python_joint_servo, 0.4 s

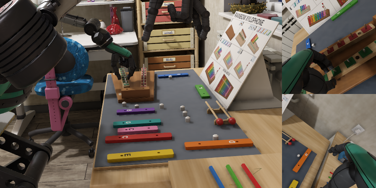R joints 127 55 -69 115 80 -98 57, 531 -170 291, 0 0 -100, 100 0 0, 96, tips 15 -12 123, 24 105 124, 6 106 125, -10 40 67, -21 39 60. L joints 80 124 -74 131 85 -35 19, 411 457 50, -1 -1 -100, -100 -7 1, 17, tips 15 -31 124, 24 -63 125, 6 -63 125, -10 -43 56, -22 -42 51. Torso joints 88. Camera 434 -939 403, 3 96 -29, 100 -4 -5
right.servo_j([2.208, 0.953, -1.205, 2.004, 1.403, -1.712, 1.000])
right.gripper.move(0.096)
right.move_thumb(0.015, -0.012, 0.123)
right.move_index(0.024, 0.105, 0.124)
right.move_middle(0.006, 0.106, 0.125)
right.move_ring(-0.010, 0.040, 0.067)
right.move_little(-0.021, 0.039, 0.060)
left.servo_j([1.389, 2.167, -1.298, 2.279, 1.479, -0.617, 0.334])
left.gripper.move(0.017)
left.move_thumb(0.015, -0.031, 0.124)
left.move_index(0.024, -0.063, 0.125)
left.move_middle(0.006, -0.063, 0.125)
left.move_ring(-0.010, -0.043, 0.056)
left.move_little(-0.022, -0.042, 0.051)
torso.move(0.088)

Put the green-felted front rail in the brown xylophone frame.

right.move_middle(0.005, 0.106, 0.125)
left.servo_j([1.379, 2.161, -1.314, 2.280, 1.451, -0.598, 0.352])
left.gripper.move(0.002)
left.move_thumb(0.016, -0.046, 0.119)
left.move_index(0.023, -0.055, 0.122)
left.move_middle(0.006, -0.056, 0.122)
left.move_little(-0.022, -0.042, 0.050)
